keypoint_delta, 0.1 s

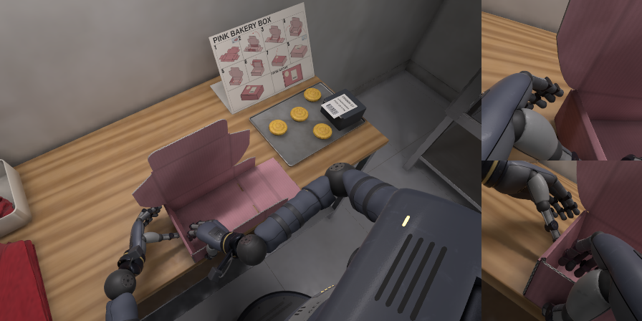R -124 891 265, -35 94 -4, -68 -23 69, 55, tips 15 11 124, 18 82 125, 4 81 125, -13 78 122, -28 80 109. L -229 867 334, 65 51 56, 62 5 -78, 89, tips 12 7 124, 21 -97 126, 4 -97 125, -13 -94 122, -28 -95 107. Base. Camera 1728, 0 84 54, 100 0 0

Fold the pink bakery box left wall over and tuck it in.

R498500498503501497496499502t500501500i503502500m500500500r500500500l500500500 L512498487494508518469502511t504502500i500495499m500495500r500492500l500493497 B500500500
